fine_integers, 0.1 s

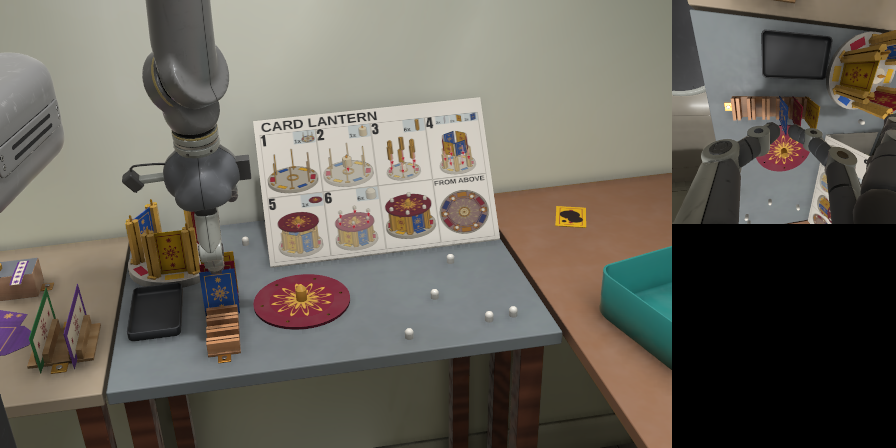R 502 -109 116, 15 3 -99, 96 22 15, 10, tips 0 -18 175, 30 125 157, 0 16 178, -30 125 157. Camera -506 -407 688, 88 11 -46, 9 -99 -6
50225,-10857,11609,18991,23741,1821,981,0,-1753,17531,3034,12497,15663,0,1558,17763,-3034,12465,15683

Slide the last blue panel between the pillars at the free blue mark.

50514,-10713,10999,18956,23774,1822,987,0,-1718,17523,3034,12468,15690,0,1481,17747,-3034,12484,15739
